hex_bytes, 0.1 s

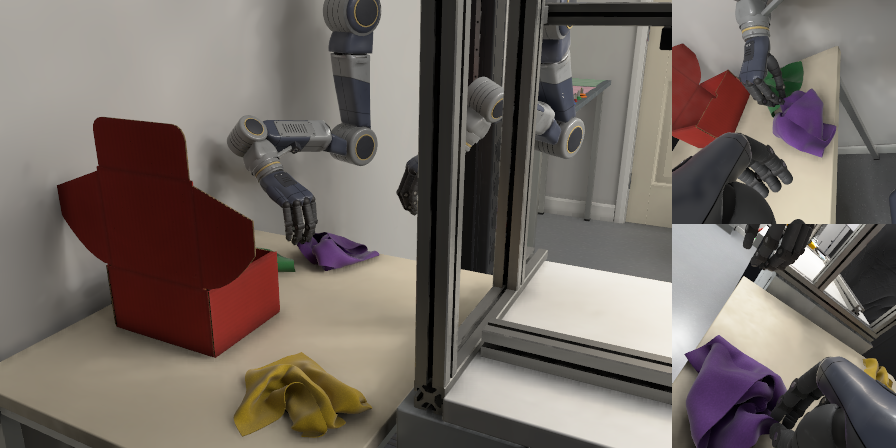R -81 491 1295, 9 99 -9, 72 -13 -69, 0, tips 15 41 122, 20 55 125, 4 56 124, -12 52 122, -28 54 109. L 166 427 1281, 1 100 1, 100 -1 8, 36, tips 15 -21 124, 21 -72 125, 4 -72 125, -12 -73 122, -28 -75 110. Base. Camera 549, -1 34 94, 100 3 0

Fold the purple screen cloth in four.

7F18297958017F7848FFF800800800800800800800800800800800800800800800800800800800800800A1F800800800800800800800800800800800800800800800800800800
